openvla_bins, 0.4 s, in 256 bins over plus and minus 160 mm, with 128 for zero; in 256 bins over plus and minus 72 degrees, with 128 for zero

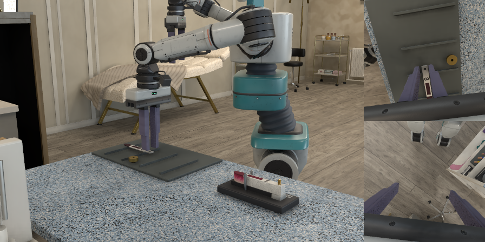R -19 -248 1680, 1 97 23, -26 23 -94, 128. L -91 67 1211, 1 97 24, -71 17 -69, 23. Camera 387, -1 -97 -23

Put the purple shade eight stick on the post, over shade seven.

128 128 128 128 128 128 255 128 136 129 128 127 128 45
